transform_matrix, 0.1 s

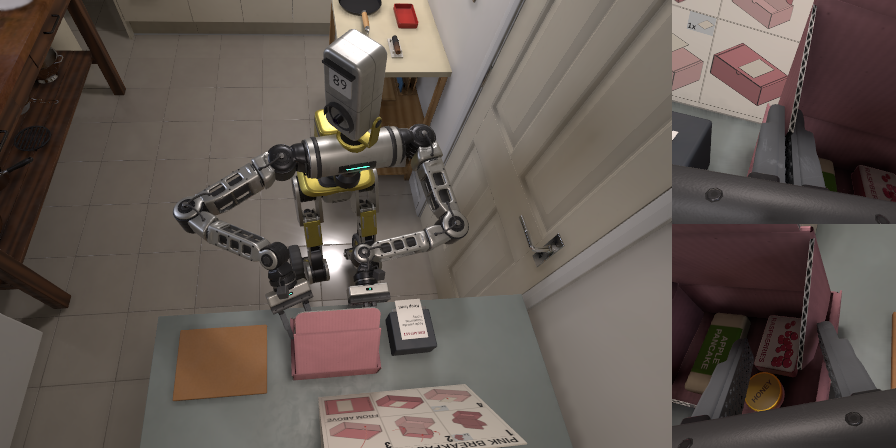R 531 -259 992, 81 17 -56, 21 -98 0, 51. L 574 -71 980, 98 -10 -17, -10 -99 3, 2. Base. Camera 802 -301 2018, -47 17 -86, 24 97 6
right matrix: 0.551 0.209 0.808 0.531 0.116 -0.978 0.174 -0.259 0.826 -0.002 -0.564 0.992; gripper: 0.051
left matrix: 0.173 -0.101 0.980 0.574 0.011 -0.995 -0.104 -0.071 0.985 0.029 -0.171 0.980; gripper: 0.002
base: 0.000 0.000 0.000

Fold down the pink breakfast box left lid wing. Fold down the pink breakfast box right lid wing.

right matrix: 0.523 0.294 0.800 0.523 0.160 -0.956 0.246 -0.261 0.837 0.000 -0.547 0.981
left matrix: 0.056 -0.129 0.990 0.568 0.008 -0.991 -0.130 -0.070 0.998 0.015 -0.054 0.970; gripper: 0.000
